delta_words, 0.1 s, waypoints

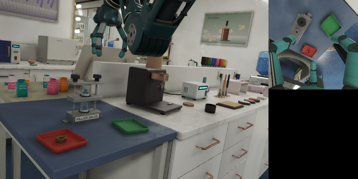R -101 15 765, -1 100 1, 76 1 -65, 99, tips 0 -58 152, 50 29 153, -50 29 153. Camera 1160, 2 18 98, 99 -11 0

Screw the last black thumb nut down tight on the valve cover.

R right 4 up 6 near 9 tipnear 1 open 1t500500500i500500500m499500500
